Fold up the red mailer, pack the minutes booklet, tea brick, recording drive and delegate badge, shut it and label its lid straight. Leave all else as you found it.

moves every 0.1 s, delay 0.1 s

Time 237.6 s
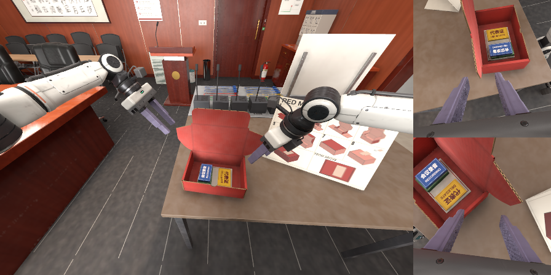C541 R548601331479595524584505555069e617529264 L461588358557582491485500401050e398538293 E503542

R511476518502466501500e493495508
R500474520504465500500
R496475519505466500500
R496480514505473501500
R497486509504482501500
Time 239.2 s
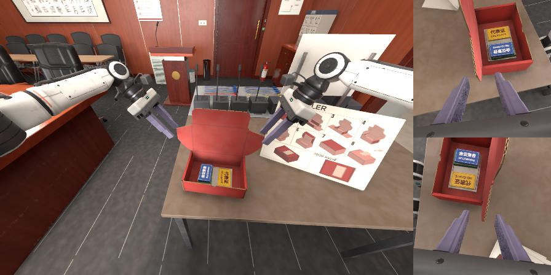C541 R551591344463593506515500599050e610531273 L465594357557582491485500401050e399540294 E503542

R492520501e497504503 L512518498
R494514501 L508513499500499500500
R497507500 L505507499
R499502500
hold
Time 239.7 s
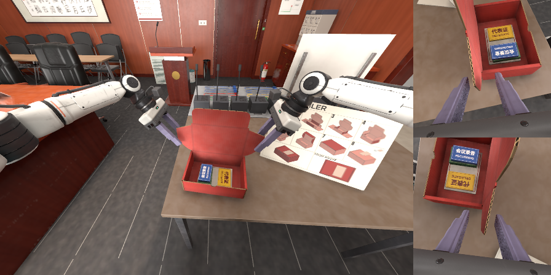C541 R547600344463593506515500599050e608534275 L471602356557582491485500401050e400544294 E503542

hold
R500500500500500500460 L499499500500500500460
R500500500500500500460 L499499500500500500460
R500500500500500500460 L500500500500500500460
L500500500500500500460
R501500500500500500465 L500500500500500500473
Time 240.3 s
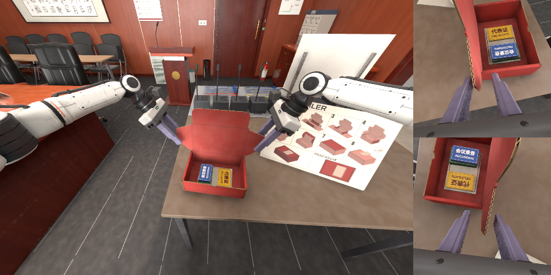C541 R547600344463593506515500599035e608534275 L471602356557582492485500401027e400544294 E503542

L500500500
hold
hold
hold
hold
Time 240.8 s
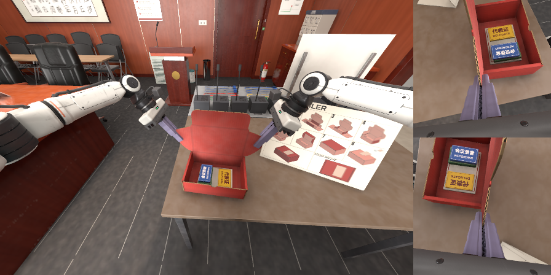C541 R547600344463593506515500599002e608534275 L471602356557582492485500401002e400544294 E503542

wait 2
R499500498500507500500 L500500498500493500500
R498500496500515500500 L500501496500486500500
R497500494500522500500 L501501493500478500500e472493483
R496500494500528500500 L502501492500471500500
R494500494500531500500e507488491 L503501492500468501500
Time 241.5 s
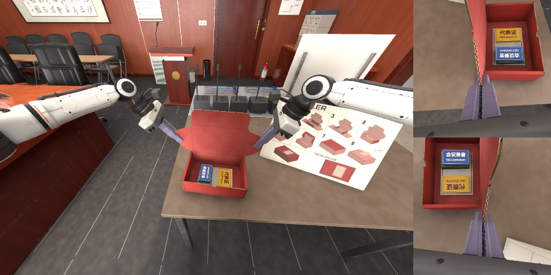C541 R547600343465593514535500594002e612533271 L471602355557582504506500400002e391542289 E503542

R493500495499532500500 L504501492499468501500
R493500496499531500500 L506501492499470500500
R493500497499530500500 L508501493499471500500
R492500498499530500500 L509501494498471500500e507495506
R491500499499530500500 L510501495498471500500e513504512
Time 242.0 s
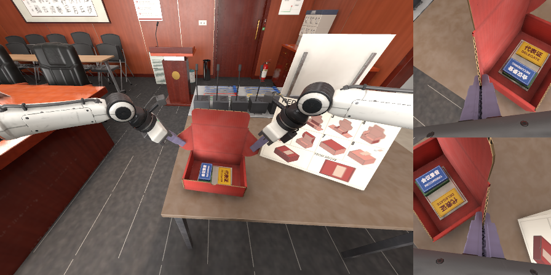C541 R543600340478592532582500558002e613527269 L474602350545582536562501422002e383535282 E503542

R490500500500531500500 L511502497499470500500e519505517
R489501501501531500500 L512502498500470500500e529501522
R490501501501530500500e474492518 L511502499501471499500
R490501503502527500500 L511502500502473499500
R492502503503521500500 L509503501503478499500
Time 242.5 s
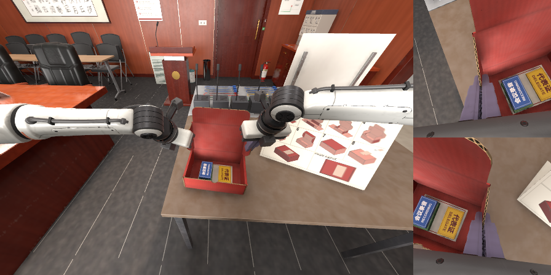C541 R538600340500592540600500502002e602522277 L479601348518581556595501468002e395535292 E503542

R495502500504513500500 L506503500504486499500
R497504496507507499500 L502505498507493498500
R498507493513503498500 L499509495513498498500
R499510490517500497500 L498511492517500498500
R500512489519499496500 L497513491519501498500
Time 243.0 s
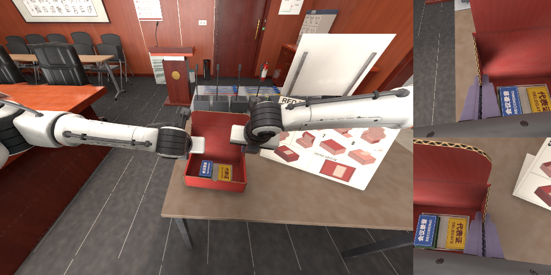C541 R535602339511585552598501478002e596522282 L482604347506571570600499492002e404540296 E503542

R500513489520499496500e490514509 L498514492520501498500e502527498
R499513490519499497500e485519512 L498514492520500498500e507528500
R499510493514500498500e486519510 L498511494515500498500e508523499
R499505497507500500500e491510505 L499506497507500500500
Re500501500
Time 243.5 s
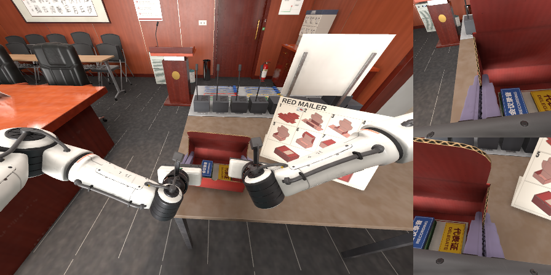C541 R535608334514559579598502481002e590531286 L481610342511540591599497489002e406555295 E503542

L500501500499499500500
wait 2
R500501500499500500540
R500501500499500500540
R500501500500500501540
R500501500500500501540
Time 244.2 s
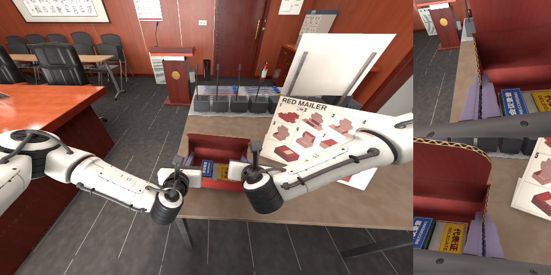C541 R535608334514558580598502481002e590531287 L481610342511539591599497490002e406555295 E503542

R500500500499500500540
R500500500499500500524
hold
R500500500
hold
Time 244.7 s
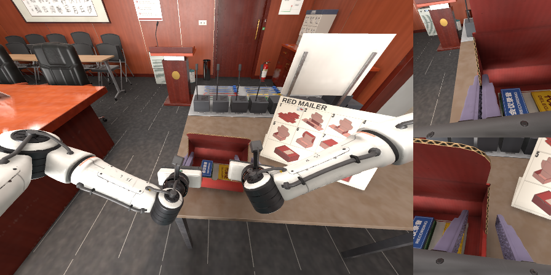C541 R534608334514559580598503481054e590531286 L481610342511539592599497490002e406555295 E503542

hold
hold
R499497496
R498492490
R498485484499499498500
R500478479496497496500
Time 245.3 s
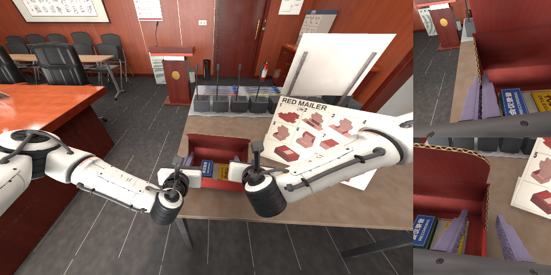C541 R534605331514559579598502481054e590531286 L481610342511539592599497490002e406555295 E503542

R504472483489492492500e514466486
R510469492483487487500e522455476
R513467499479482485500
R515466503477479485500
R514466504477477487500
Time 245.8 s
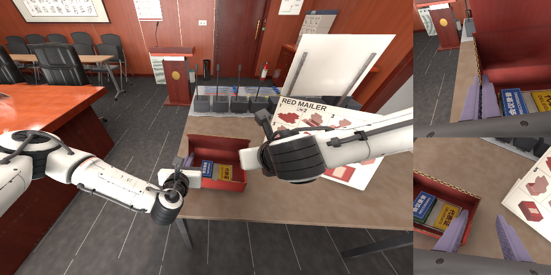C541 R538589325511577563598480507054e599513276 L481610342511539592599497490002e406555295 E503542

R513468504478475489500
R508471505480473489500
R501474508482471489500
R491480513486469489500
R482487518490467490500
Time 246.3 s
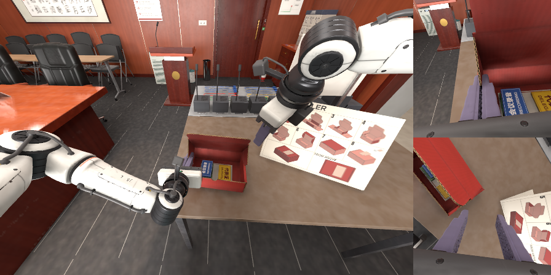C541 R542573329505594534574474562054e605505267 L481610342511539592599497490002e406555295 E503542

R476491521492467491500e469497522
R473492522493467491500e465498522
R471496516495471493500e467500519
R470503508496479495500
R474506501498487497500
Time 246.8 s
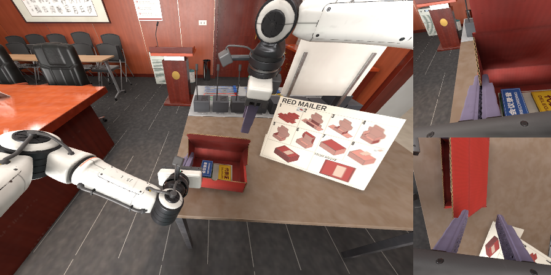C541 R528569338503598521523479595054e588504279 L481610342511539592599497490002e406555295 E503542

R480507497
R485508492
R487509487
R491515488498500501500
R495524492494500501500
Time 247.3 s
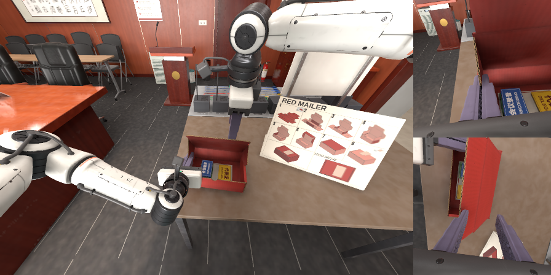C541 R518573335503598520515479597054e581505283 L481610342511538592599497490002e406555295 E503542

R498529496491500501500
R500529498491500501500e496515508
R501525501492500501500e495513507
R501521503492500501500
R501518504492501501500
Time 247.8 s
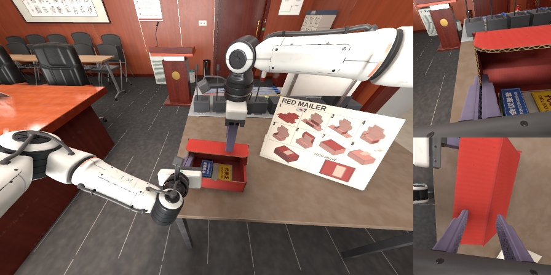C541 R517586332501600504514496599054e578513287 L481610342511539592599497490002e406556296 E503542

R501516504494501501500
R501515504497500501500
R501514505499500500500
R501513505
R501512505
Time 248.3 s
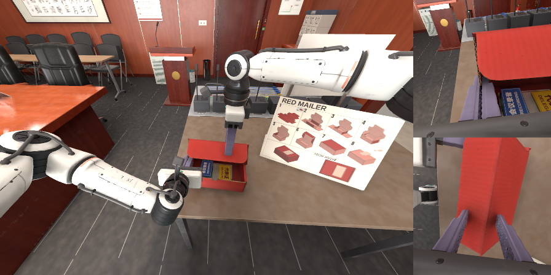C541 R517592334499600494515506599054e575519290 L481610342510538592599497490002e406556296 E503542

R502512505
R502512505499500500500
R502512505497500500500
R502513505496500500500
R502511504497500500500
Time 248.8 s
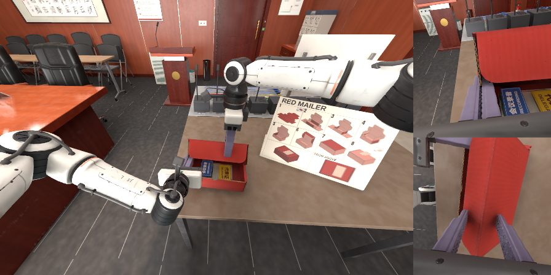C541 R517597336499600491515509599055e574522291 L481611342510539592599497490002e407556296 E503542

hold
hold
L500500500499500500523
hold
hold
hold
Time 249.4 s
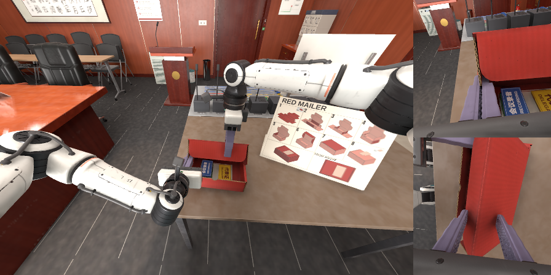C541 R518598336499599490515511598055e572524292 L481611342510539592599497490002e407556295 E503542

hold
R501503500
hold
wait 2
L499499493
L497497482500501500500
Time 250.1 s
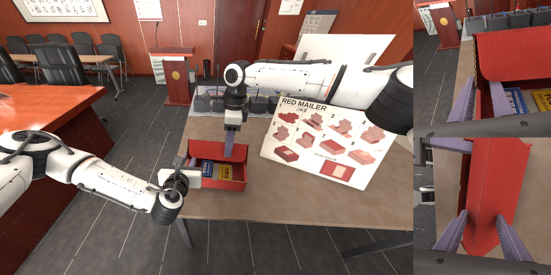C541 R518598336499599490515510598055e573524292 L481611342510539591599497490025e406555295 E503542

L489498473500502501500
L478501468501503502500e482500491
L467504477501503502500e469496484
L457505493e450499468
R501505498503500500500 L457506503e447503459
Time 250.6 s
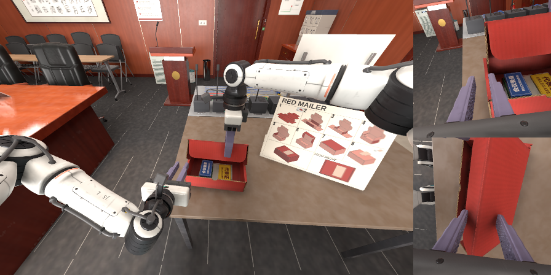C541 R517598336498599490515510598055e572524292 L472610329513539591599499486025e397556291 E503542

R500509494508500499500e513491495 L464505504500500501500
R500513491514501498500 L478503503
R500516489518501497500 L492501502500500500500
R500517489518500497500
R500518490518500497500 L500500500
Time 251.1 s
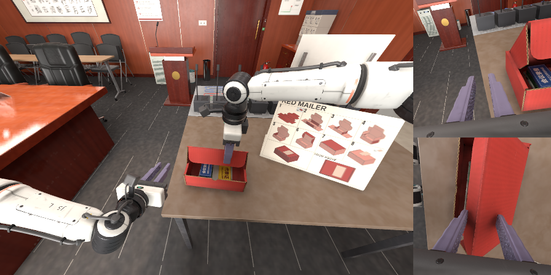C541 R517603333502599511515489598055e579519289 L456612330514539591599500485025e379554277 E503542

R500517492517500497500
R500516493515500498500
R501515495514500498500
R501515496513500498500
R500511498508500499500e490502503
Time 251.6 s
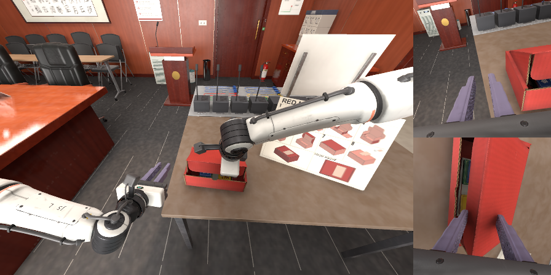C541 R517611329506590544513456589055e578517288 L456612330513539591599500485025e379554277 E503542

hold
hold
R500501499498500500519
R499500491490501501500
R498499482480501502500
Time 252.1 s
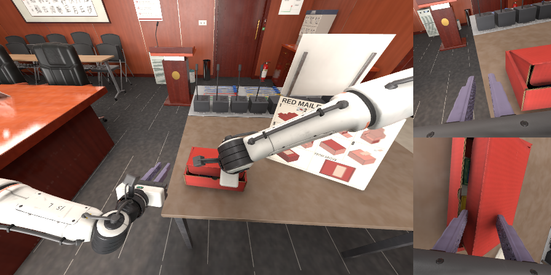C541 R516614328507586550513449585055e576517289 L456612330513539591599500485025e379554277 E503542

R498500484476500503500
R498501490477500503500
R499505492479500503500
R499507494481500503500
R499508496484500503500
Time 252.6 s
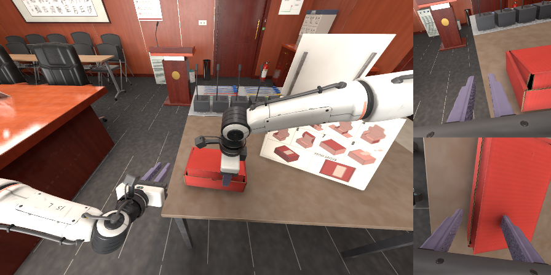C541 R516614321502599514515486598074e580520288 L456612330513539591599500485025e379554277 E503542

R499508497488500502500
R499508499493500501500
R499508499
R500507500
R500505500
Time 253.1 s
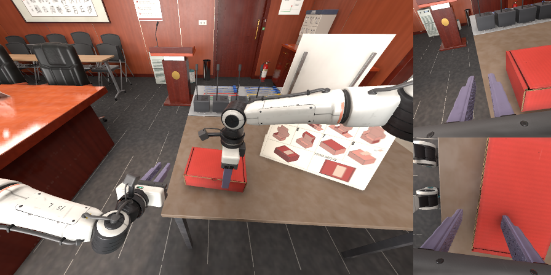C541 R515618320499600495515505599074e579527290 L456612330513539591599500485025e379554277 E503542

hold
hold
R500494501500500500460e500494499 L491498504496498505509
R500486504501502501460e503489497 L481495508492496511500
R503478514505509505460 L468491512486493518500e494480497
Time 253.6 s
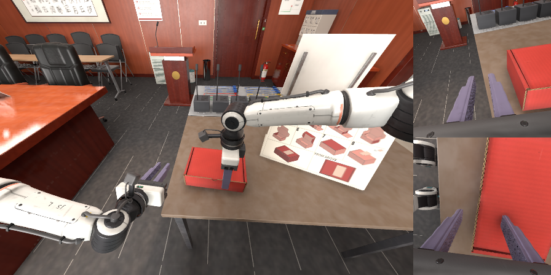C541 R515618320499600496515505599074e579527290 L455612331511542590599503487025e379553277 E503542

R506474526509516509500 L457489515481491525500
R508476538512523514460 L452488517478490529500
R509481546514527518462 L450487518476489530500
R510482548514528521500e533504483 L450487518476489530500e523470522
R509483544512526522500e529506484 L450486517476489530500e529472524
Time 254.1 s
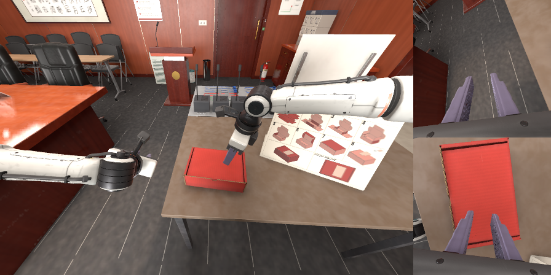C541 R519606336481597518548494587034e592523284 L432606340472566569589545494034e380539280 E503542

R507487534508519518500e521507488 L450485517477489530500e531481524
R505492522505512512500 L453487517479490528500e533489523
R502496512503506506500 L464490513484492522500e527496518
L477493508490495514500e519500512
L488497504495497507500
